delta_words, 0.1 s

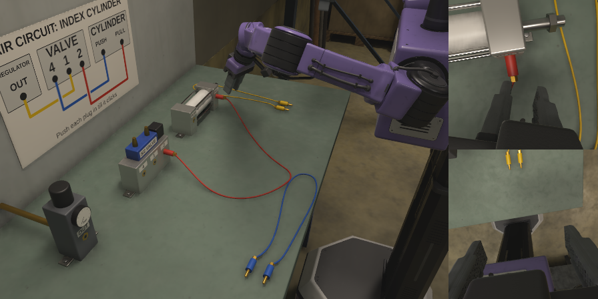R 301 299 1162, 0 100 0, 38 0 93, 94. L 24 578 1168, -28 93 26, 68 0 74, 28. Base. Camera 1529, 0 58 81, 100 0 0

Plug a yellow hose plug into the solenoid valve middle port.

R left 1 L right 23 up 4 away 1 cw 27 B500500500
